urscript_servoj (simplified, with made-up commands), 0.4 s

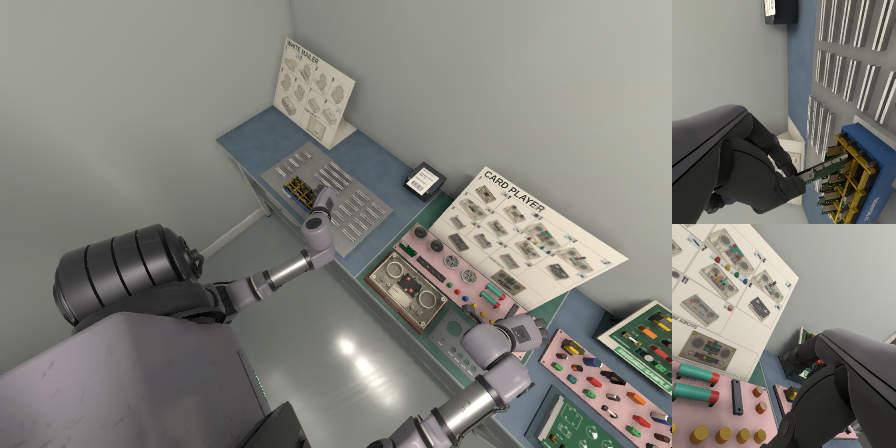R joints 12 -4 90 150 47 -156, 619 -190 139, 34 -19 -92, 88 -27 38, 96, tips 15 -12 123, 26 105 124, 5 106 125, -16 106 122, -40 102 103. L joints -15 7 104 -53 -60 6, 374 453 156, -10 82 -56, -99 -12 1, 0, tips 22 -37 125, 21 -52 124, 5 -36 72, -11 -33 67, -26 -32 63. Torso joints 578. Base. Camera 193 51 869, 23 36 -90, 84 -55 0
right: servoj([0.2108, -0.0738, 1.5681, 2.6243, 0.8171, -2.7225])
right: rq_move(0)
right: set_thumb([0.015, -0.012, 0.123])
right: set_index([0.026, 0.105, 0.124])
right: set_middle([0.005, 0.106, 0.125])
right: set_ring([-0.016, 0.106, 0.122])
right: set_little([-0.040, 0.102, 0.103])
left: servoj([-0.2663, 0.1164, 1.8161, -0.9219, -1.0401, 0.1099])
left: rq_move(255)
left: set_thumb([0.022, -0.037, 0.125])
left: set_index([0.021, -0.052, 0.124])
left: set_middle([0.005, -0.036, 0.072])
left: set_ring([-0.011, -0.033, 0.067])
left: set_little([-0.026, -0.032, 0.063])
set_torso([0.578])
set_base([0.000, 0.000, 0.0000])

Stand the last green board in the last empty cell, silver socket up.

right: servoj([0.2113, -0.0733, 1.5678, 2.6252, 0.8170, -2.7227])
left: servoj([-0.2803, 0.1292, 1.7300, -1.1507, -1.0058, 0.1695])
left: set_thumb([0.022, -0.045, 0.122])
left: set_index([0.020, -0.045, 0.121])
left: set_middle([0.005, -0.036, 0.073])
left: set_ring([-0.011, -0.032, 0.067])
left: set_little([-0.025, -0.032, 0.062])
